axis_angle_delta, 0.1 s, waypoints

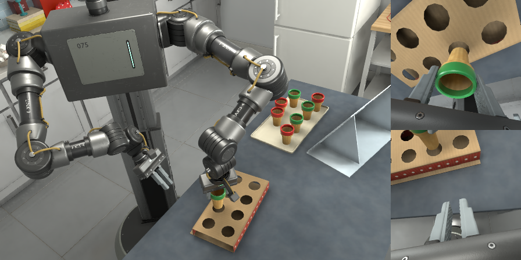R 354 121 973, 38 49 -79, 79 -61 0, 13. L 434 286 978, -29 -5 -96, 14 -99 0, 53. Base. Camera 1224 216 1905, -77 3 -63, 12 99 -11

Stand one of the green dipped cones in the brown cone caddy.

right position: 0.0 -0.1 0.1
left position: 0.0 -0.1 0.0; rotation: -0.82 -0.56 -0.12 0.8; gripper: 5.3
base: 0.0 0.0 0.0
